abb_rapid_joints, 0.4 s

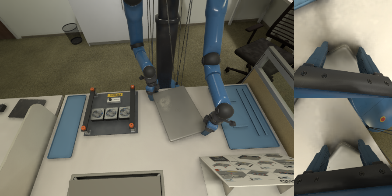R joints -13 -18 121 5 -99 -45, 329 -139 767, 5 10 -99, -86 52 1, 70. L joints -5 30 62 6 -94 -115, 601 150 768, -4 -10 -99, 86 -51 1, 71. Torso joints 647. Base. Camera 918 -174 1598, -56 -2 -83, 6 100 -6
T_ROB_R: MoveAbsJ [-12.9,-17.6,120.6,4.9,-98.6,-45.2], vmax, fine, tool0;
T_ROB_R: g_MoveTo 70.5;
T_ROB_L: MoveAbsJ [-4.8,30.1,62.0,5.7,-94.1,-115.3], vmax, fine, tool0;
T_ROB_L: g_MoveTo 70.7;
Set_torso [647.1];
Set_base [0.0,0.0,0.0];

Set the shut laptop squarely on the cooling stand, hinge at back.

T_ROB_R: MoveAbsJ [-4.9,-11.9,115.8,6.8,-101.3,-65.6], vmax, fine, tool0;
T_ROB_R: g_MoveTo 69.7;
T_ROB_L: MoveAbsJ [-2.2,22.3,74.3,6.2,-98.4,-105.0], vmax, fine, tool0;
T_ROB_L: g_MoveTo 69.9;
